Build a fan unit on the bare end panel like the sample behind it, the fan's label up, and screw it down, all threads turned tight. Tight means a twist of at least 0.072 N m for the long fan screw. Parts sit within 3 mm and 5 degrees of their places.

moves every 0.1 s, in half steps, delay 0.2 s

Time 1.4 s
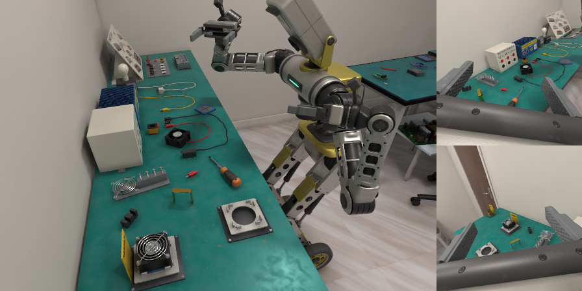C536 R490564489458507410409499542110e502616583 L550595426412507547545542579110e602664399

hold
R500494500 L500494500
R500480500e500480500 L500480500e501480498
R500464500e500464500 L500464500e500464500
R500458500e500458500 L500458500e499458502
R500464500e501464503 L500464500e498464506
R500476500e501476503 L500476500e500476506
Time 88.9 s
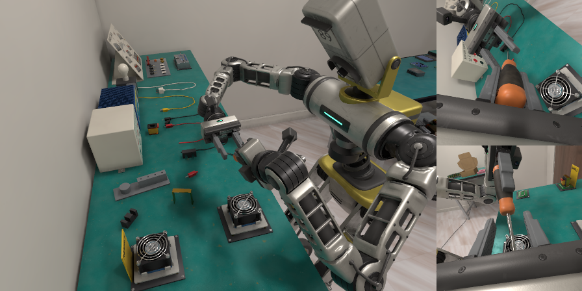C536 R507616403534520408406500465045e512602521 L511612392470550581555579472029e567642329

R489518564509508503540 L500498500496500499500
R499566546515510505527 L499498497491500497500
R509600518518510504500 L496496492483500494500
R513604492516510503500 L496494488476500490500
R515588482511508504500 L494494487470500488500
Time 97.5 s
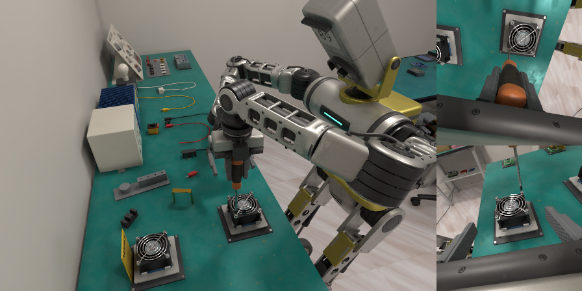C536 R508641412522538410403500477110e519604529 L507617380500600500597500524029e558571330

L499500502500390500500
L499500502499390502500
L497500501500390500500
L497498501500390500500
L498500499500390500500
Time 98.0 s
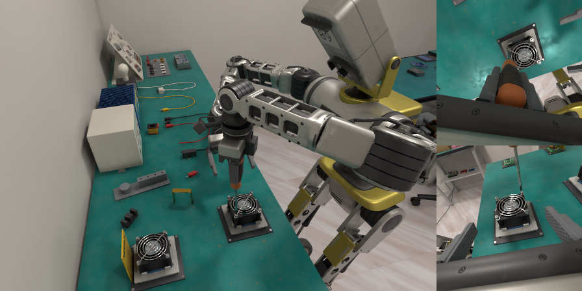C536 R508641412522538410403500477110e519604529 L507617380500600499529501596029e560566332

L498500499499390502500
L498500499499390502500
L498498499500390500500
L498498499500390500500
L499500497500390500500
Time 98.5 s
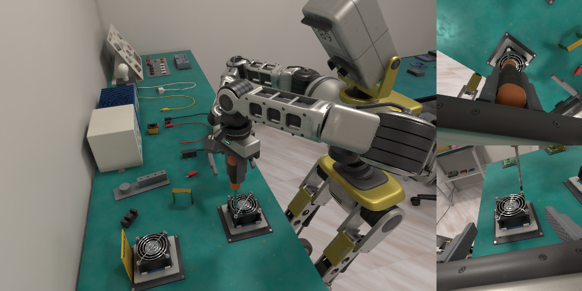C536 R508641412522538410403500477110e519604529 L506617380500600500433500574029e562561335

L501500498499390502500
L501500498499390502500e513470519
L501498498500398500500
L501498498502436501500
hold
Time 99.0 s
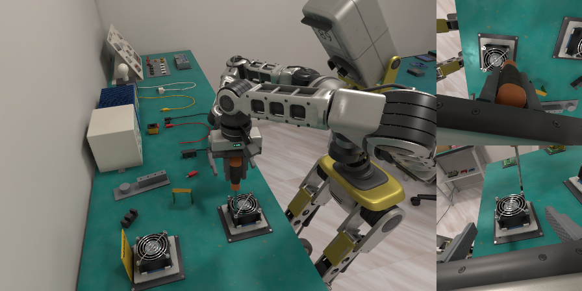C536 R508641412522538410403500477110e519604529 L506617380500600499402500482029e565554339

L500500500500496500500
hold
hold
L500508500
L500516500500508500500
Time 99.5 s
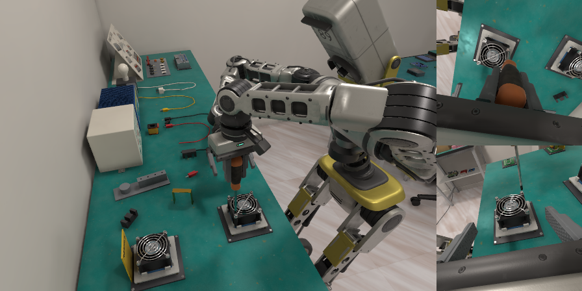C536 R508641413522538410403500477110e519604528 L506617380500600500407500463029e566552340

L500512500500546500500
L497506501500588500500
L499504502500608500500
L499504502500612500500
L500504500500612500500
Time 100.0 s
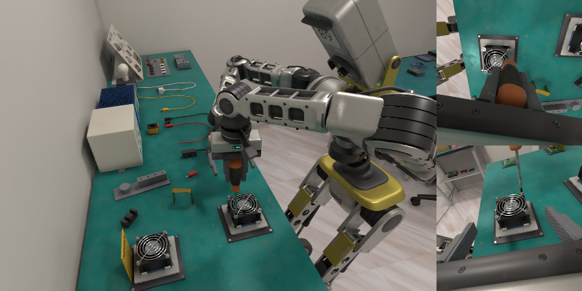C536 R508641412522538410403500477110e519604528 L506619380500600500400500495029e564555338

L500504500502612501500e492522485
L500504500502612501500
L502504501500612500500
L502504501500612500500
L502504501500614500500
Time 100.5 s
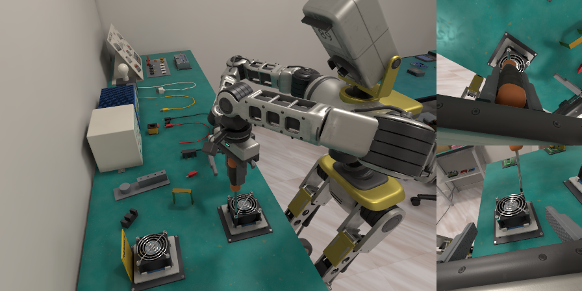C536 R508641412522538410403500477110e519604528 L506619380500600500454500589029e561562334

L501504498500614500500
L501504498500612500500e495522490
L501504498502612501500
L501504498500612500500
L501504498500612500500
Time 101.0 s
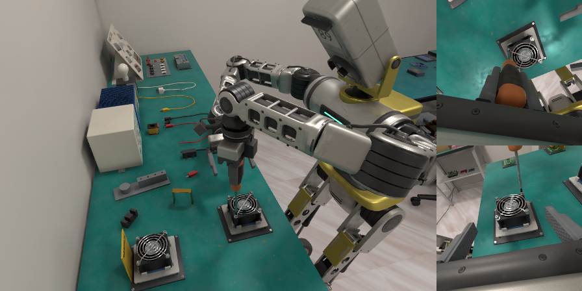C536 R508641412522538410403500477110e519604528 L507619380500600500553500585029e559568331

L501504498500614500500e496516494
L499504497500614500500
L499504497500612500500
L499504497501612498500
L497504497500612500500
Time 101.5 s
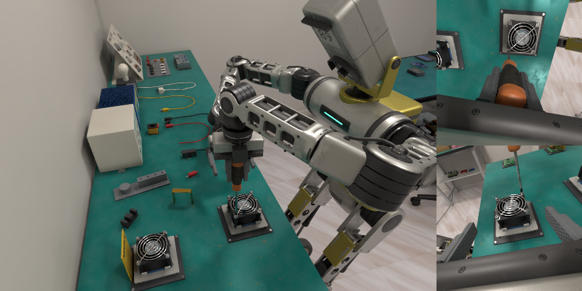C536 R508641413522538410403500477110e519604529 L507619380500600500600500497029e558573330

L499504497500612500500
L497504497500612500500e497514497
L496504499500614500500
L496502499500604500500
L498496499500560500500
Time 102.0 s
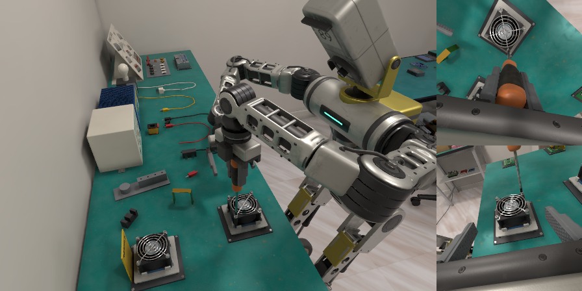C536 R508641413522538410403500477110e519604529 L507619379500600500548500412029e556578329

L498488499500508500500
L500488500499452502500
L502494501499410502500
L502498501500394500500e509482499
L502500501502390501500
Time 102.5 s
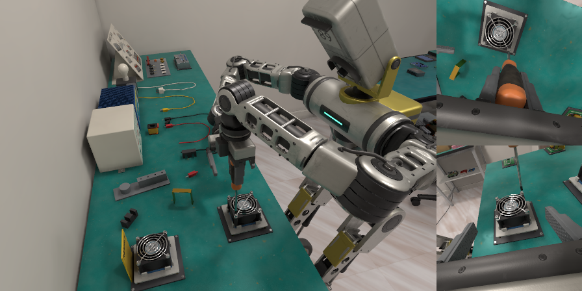C536 R508641413522538410403500477110e519604529 L506617379500600500537500407029e556579329

L502498501500390500500
L501500503500390500500
L501500503500390500500e509478503
L501500503500390500500
L499498502500390500500
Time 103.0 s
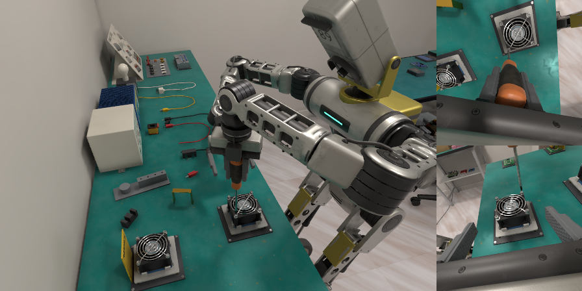C536 R508641412522538410403500477110e519604529 L507617380500600500599500483029e557574330

L499498502499390502500
L499500502499390502500
L499500502500390500500e508476507
L497500501500390500500
L497498501500390500500
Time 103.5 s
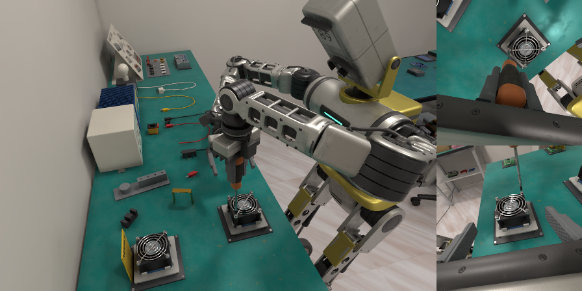C536 R508641412522538410403500477110e519604529 L507617380500600500565500576029e559569331

L498500499500390500500
L498500499499390502500
L498500499500390500500e511474512
L498498499500390500500
L498498499500390500500
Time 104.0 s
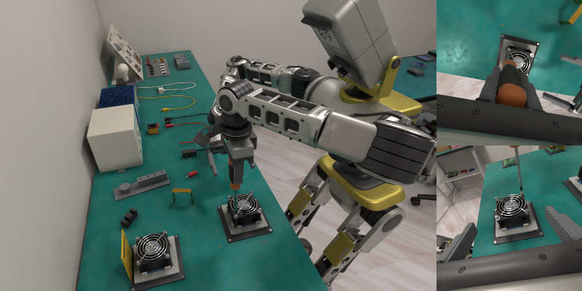C536 R508641412522538410403500477110e519604528 L506617380500600500469500595029e561564333

L498500499500390500500
L499500497500390500500
L501498498500390500500e513472519
L501498498500390500500
L501498498500398500500
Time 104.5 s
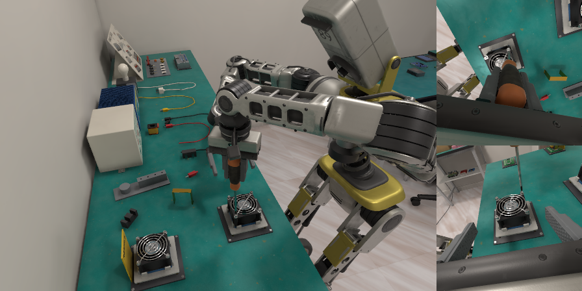C536 R508641412522538410403500477110e519604528 L506617380500600500402500522029e563557337

L501500498500436500500
hold
L500500500500496500500
hold
hold
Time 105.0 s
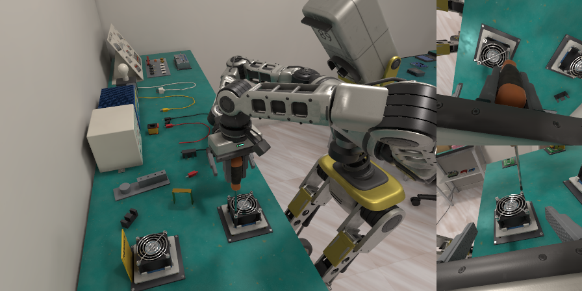C536 R508641412522538410403500477110e519604529 L506617380500600500407500464029e566552340

L500508500
L500516500498508499500
L500514500498546499500
L499506502500588500500
L499504502500608500500
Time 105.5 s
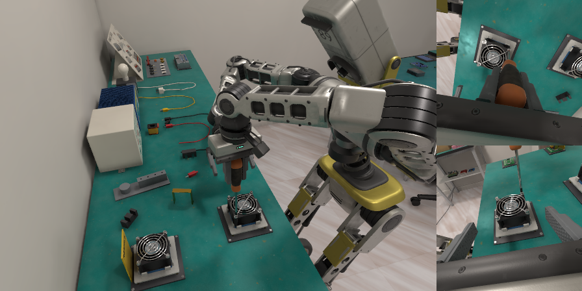C536 R508641413522538410403500477110e519604529 L506619380500600500405500469029e565553340

L499504502500612500500
L500504500500612500500
L500504500502612501500e492522485
L500504500502612501500
L502504501500614500500
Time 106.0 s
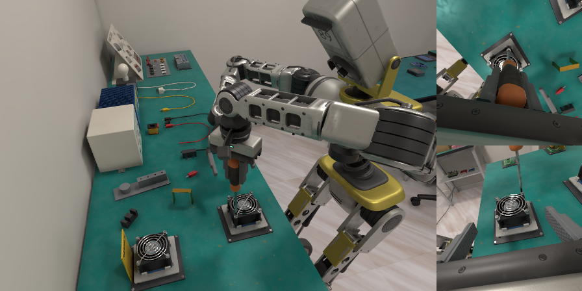C536 R508641413522538410403500477110e519604529 L506619380500600499422500563029e562559336

L502504501500614500500
L502504501500612500500
L501504498500612500500
L501504498500612500500e495520490
L501504498500612500500
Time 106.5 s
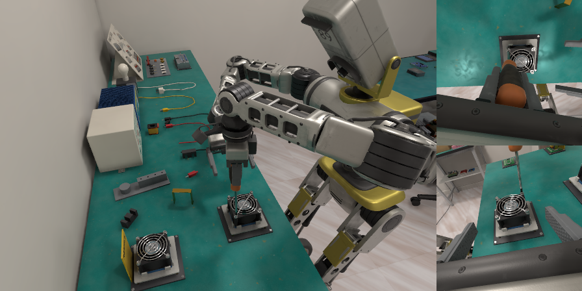C536 R508641412522538410403500477110e519604529 L507619380500600499515501599029e560565333

L501504498500614500500
L501504498501614498500
L499504496500612500500
L499504496500612500500e496516492
L499504497500612500500
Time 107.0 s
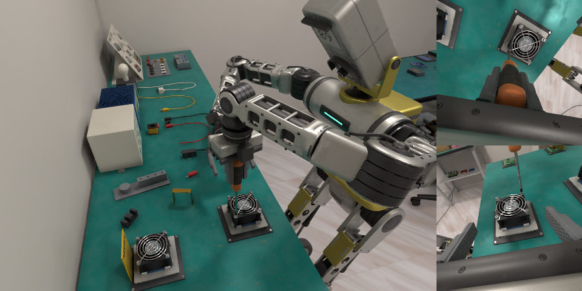C536 R508641412522538410403500477110e519604529 L507619380500600500593500537029e558571330

L499504497500612500500
L499504497500612500500
L497504497500612500500
L497504497500614500500e496514499
L496504499500612500500
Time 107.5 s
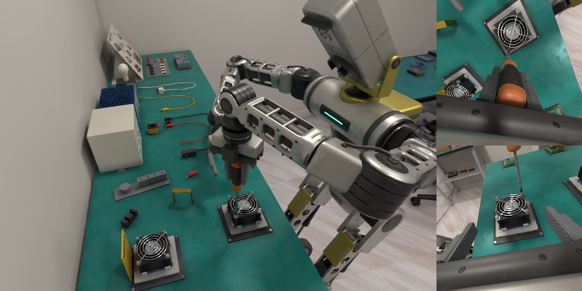C536 R508641413522538410403500477110e519604528 L507619380500600500579500439029e557576329

L496502499500604500500
L498496499500560500500
L498488499499508502500
L500488500499452502500
L502494501499410502500
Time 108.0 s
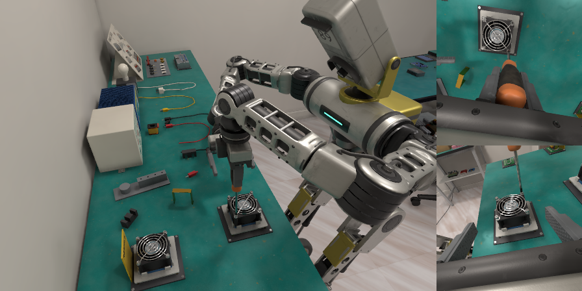C536 R508641412522538410403500477110e519604529 L506619379501600500514500401029e555579329

L502498501500394500500e508480501
L502498501500390500500
L502500501502390501500
L501500503502390501500
L501500503500390500500
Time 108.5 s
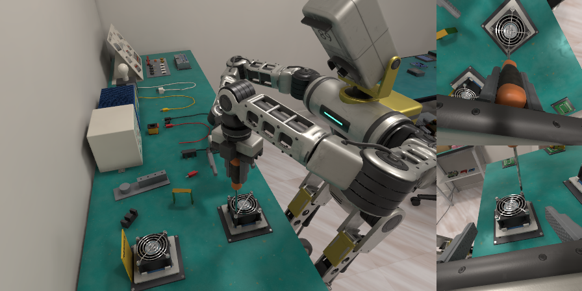C536 R508641413522538410403500477110e519604529 L507617379500600500584500446029e557575330

L499500502500390500500e506476506
L499498502499390502500
L499498502499390502500
L501500503500390500500
L499500502500390500500
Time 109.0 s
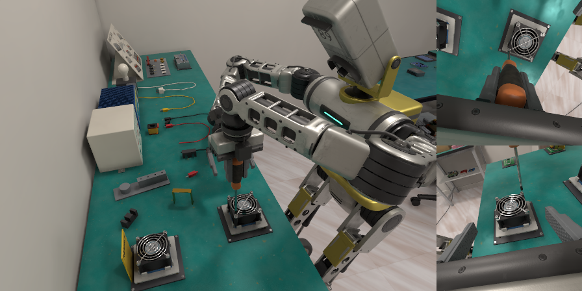C536 R508641412522538410403500477110e519604529 L507617380499600500590501544029e559570330

L497500501500390500500e508478509
L497500501500390500500
L498498499500390500500
L498498499499390502500
L498500499499390502500e511474512
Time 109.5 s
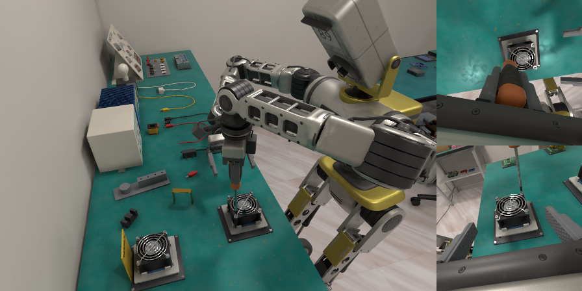C536 R508641412522538410403500477110e519604528 L506617380500600500509500600029e560565333

L498500499500390500500
L498498499500390500500
L498500499500390500500
L499500497499390502500
L499498497499390502500e515472520
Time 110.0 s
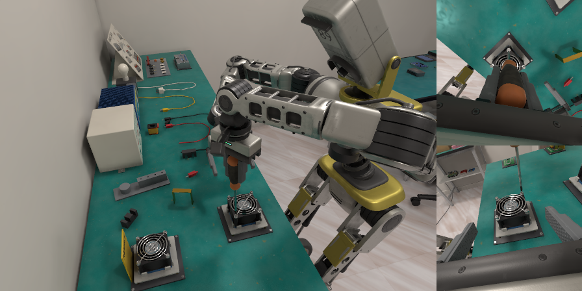C536 R508641412522538410403500477110e519604528 L506617380500600500419500559029e562559336

L501498498500390500500
L501498498500398500500
L501500498500436500500
hold
L500500500500496500500
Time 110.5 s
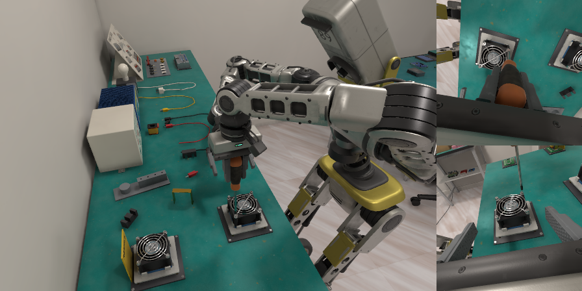C536 R508641412522538410403500477110e519604529 L506617380500600499405500467029e565553341

hold
hold
L500508500
L500516500500508500500
L500512500500546500500
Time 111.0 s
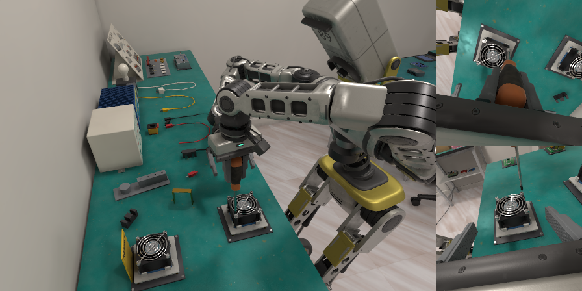C536 R508641412522538410403500477110e519604529 L506617380500600500407500463029e566552341

L497506501502588501500
L499504502500608500500
L499504502500612500500e491522482
L499504502502612501500
L502504501502612501500
